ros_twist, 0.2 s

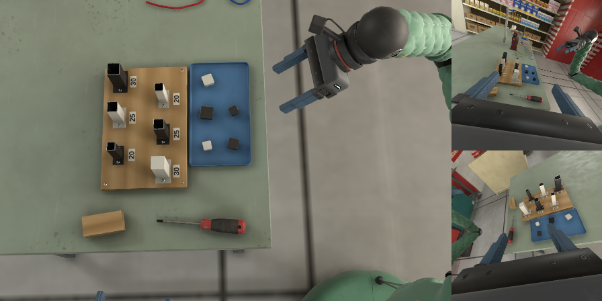R 607 -202 1079, 44 68 -59, 71 -66 -23, 82. L 553 273 1086, 54 -81 -24, -82 -57 8, 110. Camera 406 154 2086, 20 -18 -96, -76 -65 -3

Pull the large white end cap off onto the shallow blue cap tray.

right_twist: {linear: {x: 0.097, y: 0.193, z: -0.041}, angular: {x: -0.32, y: 0.11, z: -0.03}}
right_gripper: {position: 0.075}
left_twist: {linear: {x: 0.001, y: 0.004, z: -0.001}, angular: {x: 0.00, y: 0.00, z: 0.00}}
left_gripper: {position: 0.110}
